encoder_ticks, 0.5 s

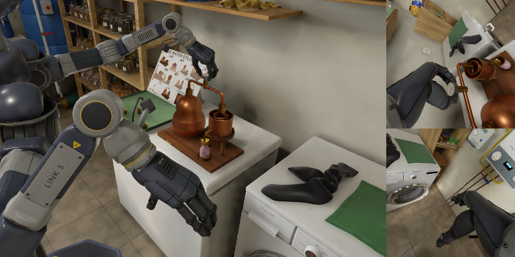R joints 102 79 -43 109 66 -106 34, 312 -528 316, 5 1 -100, 71 -70 3, 96, tips 15 -12 123, 21 106 124, 4 106 125, -13 107 122, -28 104 102. L joints 11 96 -61 48 76 -72 -34, 691 37 334, 33 15 -93, -47 88 -2, 29, tips 13 -23 124, 25 -66 125, 7 -68 125, -10 -43 56, -22 -42 51. Torso joints 601. Base. Camera 169 -837 712, 40 75 -53, 89 -46 2
3210,2947,1554,3285,2803,841,2430,96,15,-12,123,21,106,124,4,106,125,-13,107,122,-28,104,102,2173,3146,1354,2594,2912,1223,1663,29,13,-23,124,25,-66,125,7,-68,125,-10,-43,56,-22,-42,51,601,0,0,2048

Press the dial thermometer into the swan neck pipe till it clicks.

3210,2947,1554,3285,2803,841,2430,96,15,-12,123,21,106,124,4,106,125,-13,107,122,-28,104,102,2172,3146,1354,2593,2912,1223,1663,41,14,-15,124,25,-74,126,7,-76,126,-10,-43,56,-21,-41,52,601,0,0,2048
